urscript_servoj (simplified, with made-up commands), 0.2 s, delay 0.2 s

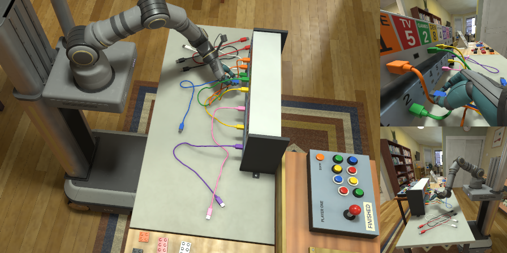R joints -12 58 22 97 79 -70 30, 557 104 89, 79 0 -62, 0 -100 0, 3, tips 14 28 104, 13 51 105, 6 38 52. Torso joints 583. Base. Camera 491 -824 1262, -6 51 -86, 99 12 0
servoj([-0.2125, 1.0149, 0.3839, 1.6866, 1.3702, -1.2242, 0.5217])
rq_move(244)
set_thumb([0.014, 0.028, 0.104])
set_index([0.013, 0.051, 0.105])
set_middle([0.006, 0.038, 0.052])
set_torso([0.583])
set_base([0.000, 0.000, 0.0000])

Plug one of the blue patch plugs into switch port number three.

servoj([-0.2108, 1.0279, 0.3799, 1.6575, 1.3680, -1.2154, 0.5045])
rq_move(255)
set_thumb([0.014, 0.039, 0.101])
set_index([0.015, 0.040, 0.102])
set_base([0.000, 0.000, -0.0001])
